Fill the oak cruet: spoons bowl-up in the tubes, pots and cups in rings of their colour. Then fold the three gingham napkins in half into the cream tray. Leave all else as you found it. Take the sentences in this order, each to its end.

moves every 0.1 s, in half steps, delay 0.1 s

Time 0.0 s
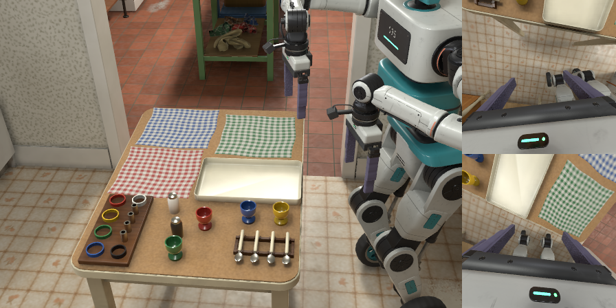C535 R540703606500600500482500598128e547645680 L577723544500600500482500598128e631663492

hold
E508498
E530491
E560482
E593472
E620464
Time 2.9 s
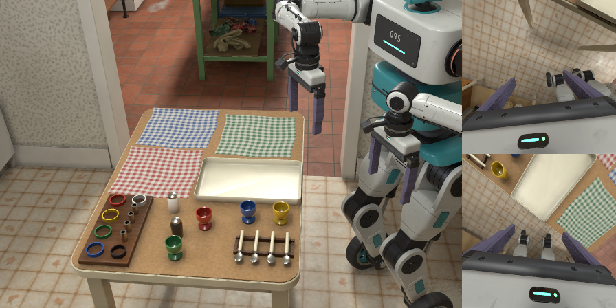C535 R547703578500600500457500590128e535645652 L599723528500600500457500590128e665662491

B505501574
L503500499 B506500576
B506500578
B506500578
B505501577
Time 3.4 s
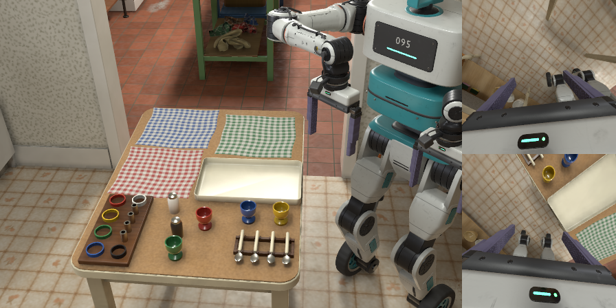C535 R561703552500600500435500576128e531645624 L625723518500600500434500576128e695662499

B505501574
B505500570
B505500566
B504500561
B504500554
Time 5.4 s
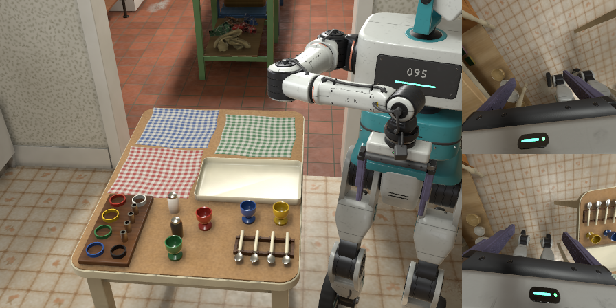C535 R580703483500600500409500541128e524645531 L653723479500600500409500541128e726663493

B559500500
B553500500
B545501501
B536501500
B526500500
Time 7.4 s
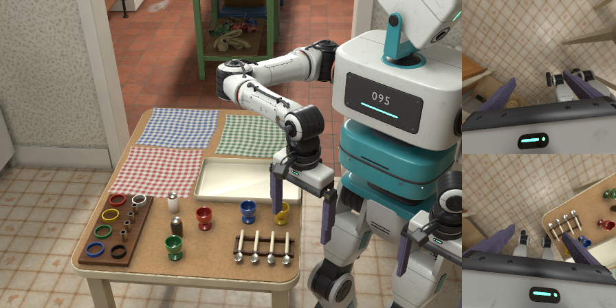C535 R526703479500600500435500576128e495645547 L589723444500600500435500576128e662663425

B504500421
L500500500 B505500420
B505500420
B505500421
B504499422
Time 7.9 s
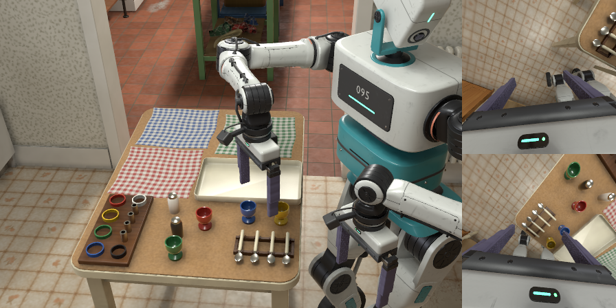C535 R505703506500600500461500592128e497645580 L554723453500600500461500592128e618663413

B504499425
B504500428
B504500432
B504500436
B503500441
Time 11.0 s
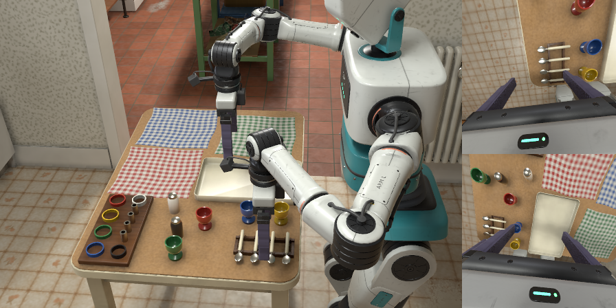C535 R492703557500600500509500600128e519645626 L511723487500600500508500600128e549663423

hold
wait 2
R506502511 L498502504503494497496
R511502524 L497504507505486493488
R517504538 L495504511507480490500
R520504545 L494506513509476489481
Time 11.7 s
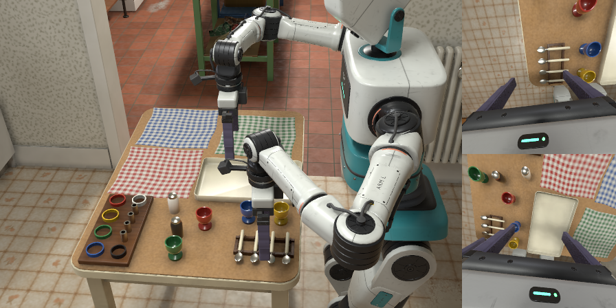C535 R493703561500600500509500600128e520646632 L511723488503600503501497600128e548663423

R523504549 L494506515511474490500
R523504549 L494506515510472487488
R523506549 L492506514510472487500
R521506548 L492508514509474489493
R521504548 L492506514509474489500
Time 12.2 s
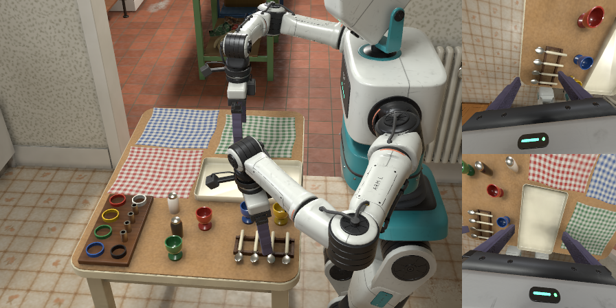C535 R499704574500600500509500600128e525648646 L509725492513598515474489596094e547665424

R523504549 L492506514512472488493
R523506549e527498544 L492506514512472488500
R523506549 L493506512509474489492
R523504549 L492506514509474489500
R523504549 L491506516510474487493
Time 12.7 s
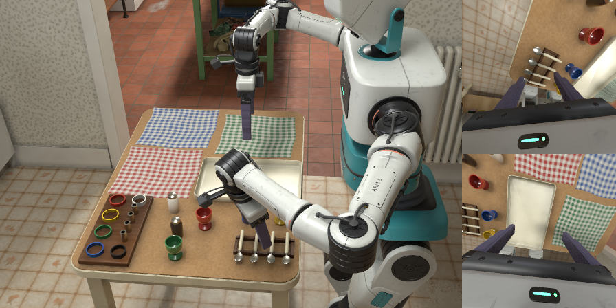C535 R506706588500600500509500600128e533649659 L507727496519594528449485585079e547666424

R521504548 L491504516512474488500
R521504548 L492504514511472490493
R523506549 L492506514509472489500
R523506549 L489506515510474487492
R523504549 L489504515510474487500
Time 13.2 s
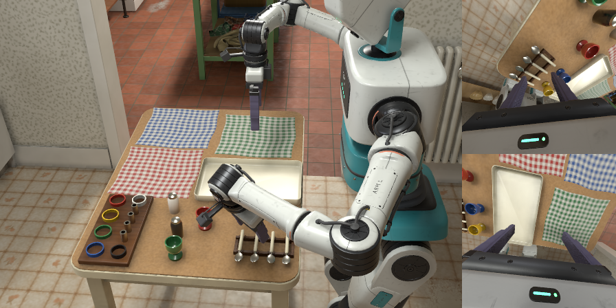C535 R512707602500600500509500600128e544651671 L504728500521588543427485567057e548668424

R523504549 L490504513509472489493
R523504549 L490504513511472490500
R521504548 L489506515512474488493
R521506548 L487506514510474487500
R523506549 L487504514510472487492
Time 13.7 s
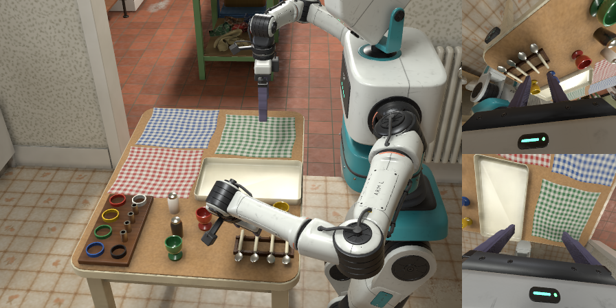C535 R517708614500600500509500600128e554653678 L502730504518581555412489546043e550669423

R523504549 L487504514509472489500
R521504548 L488504512509474489494
R520504544 L491504511509476489500
R518504538 L491504511508478491500
R513504530 L492504508507484494500
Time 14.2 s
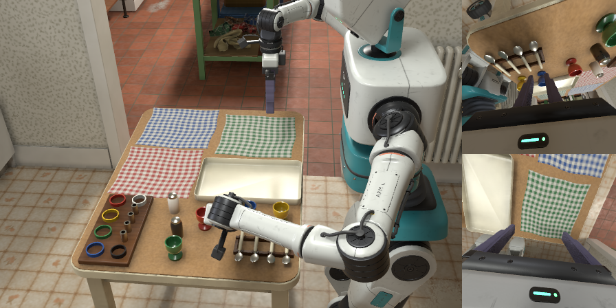C535 R524710628500600500509500600128e572655686 L498731508511573567402498519029e553670422

R507502520 L496502505504490495500
R502502510 L497500503503494497500
R501500503 L499500502500498500497
L500500500
hold
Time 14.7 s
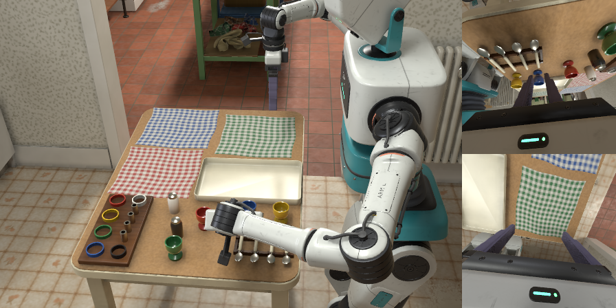C535 R526710632500600500509500600128e575655687 L497731509508571570401500512029e553670421

hold
hold
hold
L501508498e498492499
L499516497e497498501
L498524495e499506502
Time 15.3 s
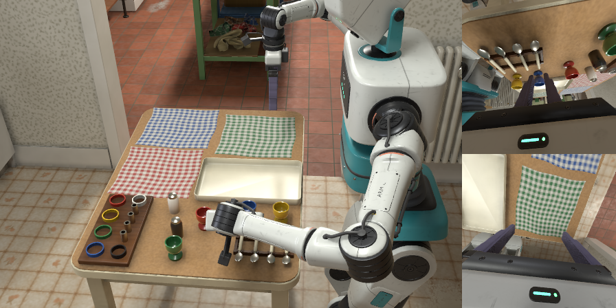C535 R526710632500600500509500600128e575655687 L497733509508571570401500512026e553670421

L499532493
L499532493
L498532495503500499500
L498530495
L501526494500500500500
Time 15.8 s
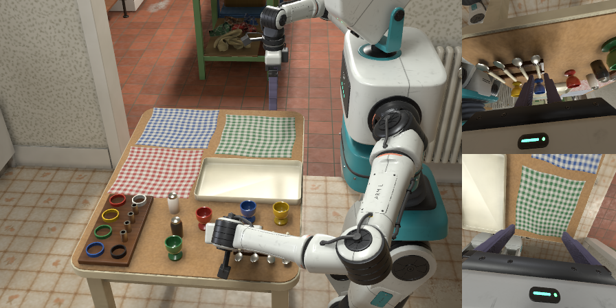C535 R526710632500600500509500600128e575655687 L496742507509570571401500512026e552673422

L500518496
L499512497
hold
L500502500
hold
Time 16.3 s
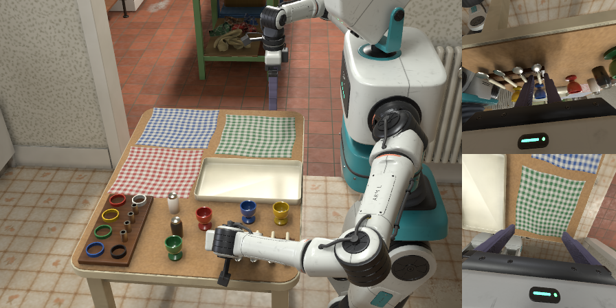C535 R526710632500600500509500600128e575655687 L496745506509570571401500512026e552674423

hold
L500500500500500500494
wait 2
L500500500500500500494
hold
L500500500500500500495
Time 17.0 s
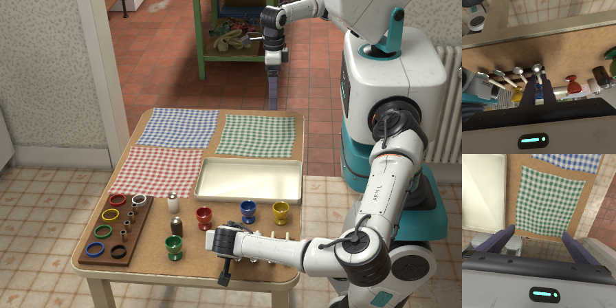C535 R526710632500600500509500600128e575655687 L496745506509570571401500512015e552674423

hold
L500500500500500500497
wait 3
L500500500500500500497
hold
hold
L500478500
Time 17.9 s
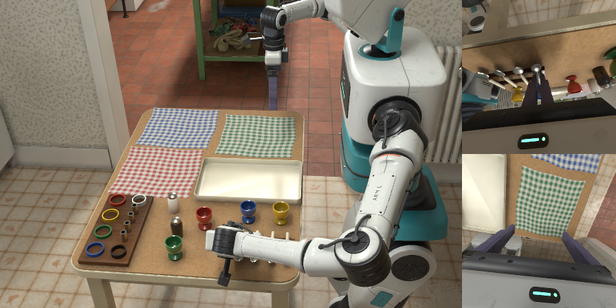C535 R526710632500600500509500600128e575655687 L496745506509570571401500512008e552674423

L498456499
L490444502498504504500
L482442505495506507500
L480454507492512514500
L478470506489518519500
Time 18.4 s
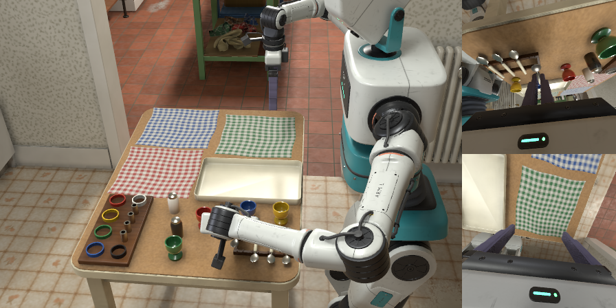C535 R526710632500600500509500600128e575655687 L493731507508573567402494517008e551670422

L474476504487522520500
L469474506486522522500
L466474507488520523500
L468474508488520523500
L468474508486520522500
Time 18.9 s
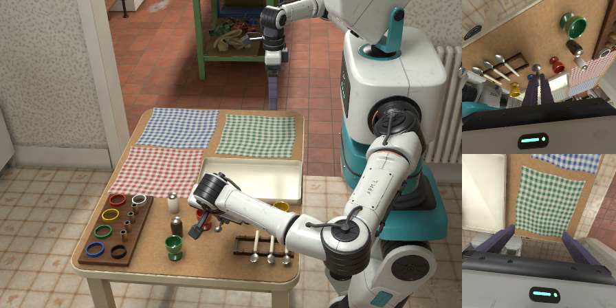C535 R526710632500600500509500600128e575655687 L485724509504582557411478539008e543669427

L466474509486520522500
L461476514486520522500
L461480516486520522500e466488523
L464486513488520523500e472488520
L469492511488520523500e477494518
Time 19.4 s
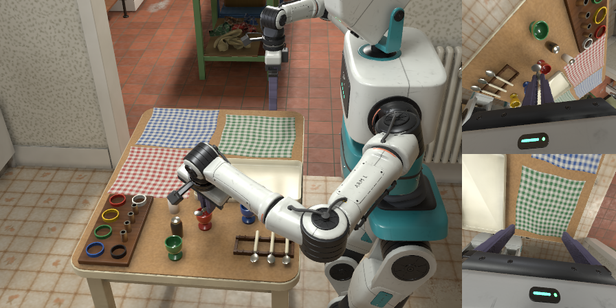C535 R526710632500600500509500600128e575655687 L475718512495589545426466559008e534667433

L470494513488520523500e476494520
L470496515486520522500e475496522
L466498518486520522500e475496524
L464498517488520523500e478494521
L464496517488520523500
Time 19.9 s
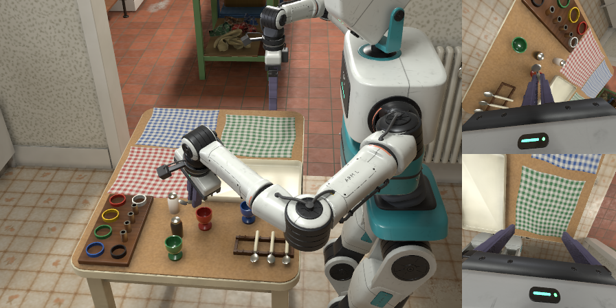C535 R526710632500600500509500600128e575655687 L466717517483592536448461576008e528665438

L464496517486520522500
L463496519486520522500
L463496519488520523500
L463496519488520523500
L463496519486520522500
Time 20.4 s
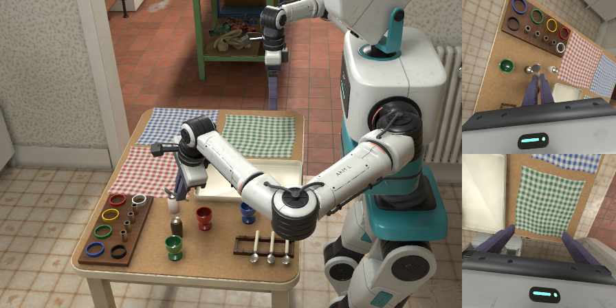C535 R526710632500600500509500600128e575655687 L455716522470591529473463589008e522664445

L463494519486520522500
L463494519488520523500
L463494519488520523500
L465494520486520522500
L465494520486520522500
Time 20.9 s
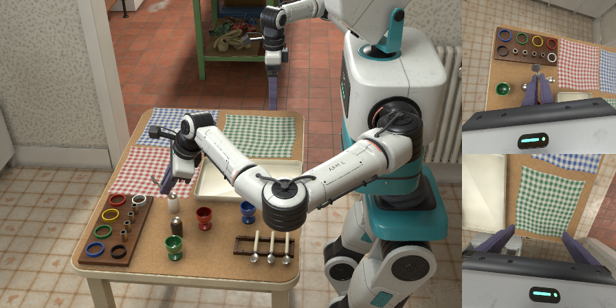C535 R526710632500600500509500600128e575655687 L445714528456586524499472596008e518664450

L463496519488520523500
L463494519488520523500
L465494520486520522500
L465494520486520522500
L468494519488520523500
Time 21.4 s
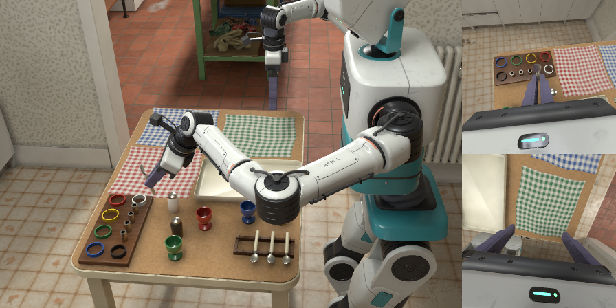C535 R526710632500600500509500600128e575655687 L435713533443578524523487597008e516664455

L474496515488520523500
L477500514489520521500
L467510516492514514500
L459520515
L465524511499500502500
